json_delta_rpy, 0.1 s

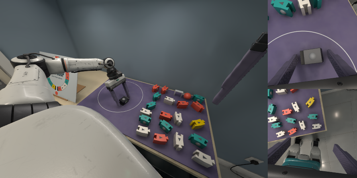R 370 -41 336, 0 0 -100, 0 -100 0, 128. L 373 414 31, 4 -39 -92, -99 -13 1, 88. Base. Head 46 40. Camera 129 61 486, 53 55 -64, 72 -70 0

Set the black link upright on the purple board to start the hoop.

{"left": {"position": {"x": 0.2, "y": -0.6, "z": 0.3}, "rotation": {"roll": 8.4, "pitch": 1.1, "yaw": 0.0}}}
